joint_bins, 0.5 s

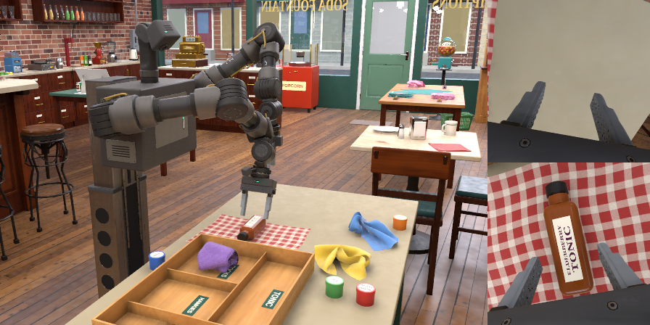R joints 103 -17 -124 87 -75 19 98, 459 -33 67, 0 -38 -93, -100 -1 0, 72. L joints 133 22 -147 132 -39 10 -173, 412 238 163, 0 0 -100, -7 100 0, 59. Torso joints 710. Base. Camera 1024 -1427 657, -38 88 -26, 92 40 0

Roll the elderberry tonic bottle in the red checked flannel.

134 127 133 128 124 133 127 166 128 128 128 128 128 128 128 136 128 128 128 128
